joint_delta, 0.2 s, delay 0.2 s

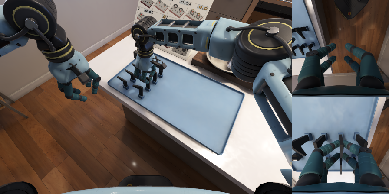R joints 100 3 -111 62 -72 76 91, 541 4 76, 0 0 -100, -81 59 0, 1, tips 19 -6 130, 19 11 130, -19 10 131, -19 -7 130. L joints 89 57 -69 125 -79 105 -155, 377 187 197, 1 -2 -100, -71 70 -2, 20, tips 19 18 131, 19 -18 131, -19 -18 131, -19 18 131. Torso joints 749. Base. Head 0 55. Camera 127 2 523, 57 0 -82, 0 -100 0

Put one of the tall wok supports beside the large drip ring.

R575545563535522592267499t500529479i500457463m500457463r500540464 L499498499499498499501500t500501500i500500500m500500501r500500501 B500500500
